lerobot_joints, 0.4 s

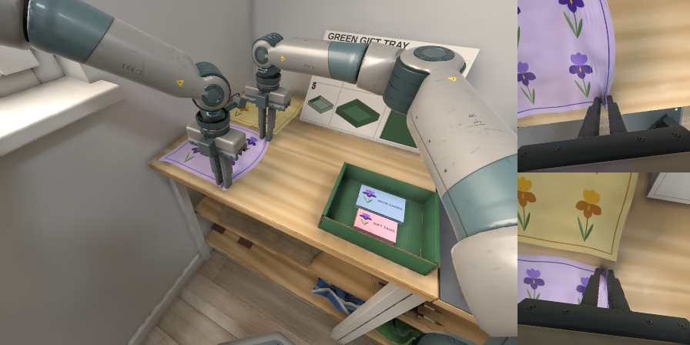R joints 97 23 -97 72 -82 88 -93, 726 -144 13, 0 0 -100, -63 -78 0, 15. L joints 122 10 -125 105 -63 57 -141, 543 8 13, 1 0 -100, -62 -78 0, 15. Torso joints 498. Base. Head -10 45. Camera 135 -15 446, 69 -12 -71, -17 -98 0
{"right_j1.pos": 97.3, "right_j2.pos": 22.7, "right_j3.pos": -97.2, "right_j4.pos": 71.6, "right_j5.pos": -82.1, "right_j6.pos": 87.8, "right_j7.pos": -92.8, "right_grip.pos": 12, "left_j1.pos": 121.9, "left_j2.pos": 9.9, "left_j3.pos": -125.5, "left_j4.pos": 105.1, "left_j5.pos": -62.8, "left_j6.pos": 57.0, "left_j7.pos": -141.4, "left_grip.pos": 12, "t1.pos": 498.4, "forward.pos": 0.0, "left.pos": 0.0, "turn_left.pos": 0.0, "pan.pos": -10.0, "tilt.pos": 44.9}

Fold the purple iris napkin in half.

{"right_j1.pos": 97.2, "right_j2.pos": 22.5, "right_j3.pos": -97.5, "right_j4.pos": 71.5, "right_j5.pos": -82.3, "right_j6.pos": 87.9, "right_j7.pos": -92.8, "right_grip.pos": 8, "left_j1.pos": 121.5, "left_j2.pos": 9.9, "left_j3.pos": -125.5, "left_j4.pos": 104.8, "left_j5.pos": -62.5, "left_j6.pos": 57.3, "left_j7.pos": -141.8, "left_grip.pos": 8, "t1.pos": 497.9, "forward.pos": -0.1, "left.pos": 0.0, "turn_left.pos": 0.0, "pan.pos": -9.9, "tilt.pos": 44.9}
